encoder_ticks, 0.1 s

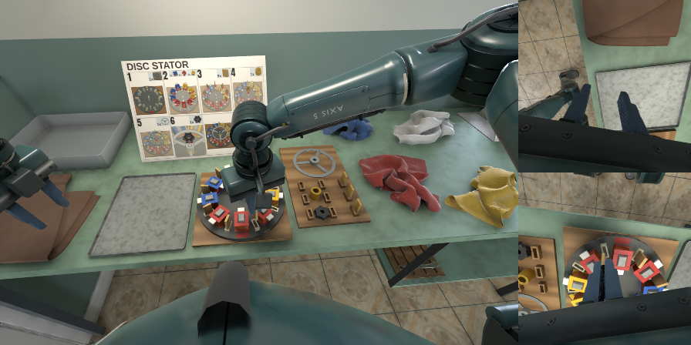R joints 103 18 -113 106 -82 69 65, 393 -29 104, 0 -1 -100, -32 95 -1, 4. L joints 91 77 -91 114 -90 90 -75, 393 364 148, 1 0 -100, 93 -37 1, 41. Torso joints 379. Base. Camera 109 -9 508, 69 -7 -72, -11 -99 0
3226,2248,765,3251,1114,2837,2792,4,3087,2926,1011,3341,1027,3068,1194,41,379,0,0,2048

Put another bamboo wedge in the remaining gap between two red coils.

3222,2247,762,3251,1109,2834,2794,0,3087,2926,1011,3341,1027,3068,1194,41,379,0,0,2048
